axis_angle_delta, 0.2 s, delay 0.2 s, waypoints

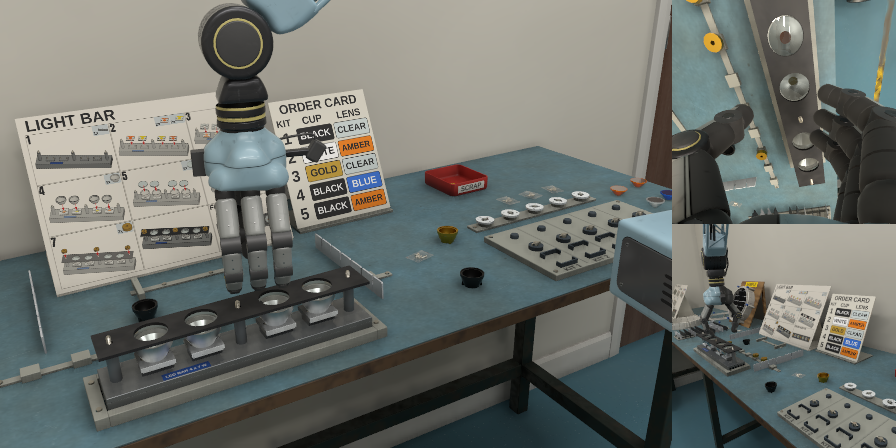R 485 528 935, -3 1 -100, -99 11 3, 70, tips 0 -48 176, 30 45 178, 0 45 178, -30 45 178. Base. Camera -289 663 1308, 88 -28 -39, -32 -95 -4

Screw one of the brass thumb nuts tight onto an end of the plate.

position: 0.0 0.0 0.0; rotation: -0.44 -0.25 0.86 0.1; gripper: 13.0; thumb: 0.0 -3.6 0.3; index: 0.0 6.1 -0.9; middle: 0.0 3.6 0.2; ring: 0.0 6.1 -0.9
base: 0.0 0.0 0.0
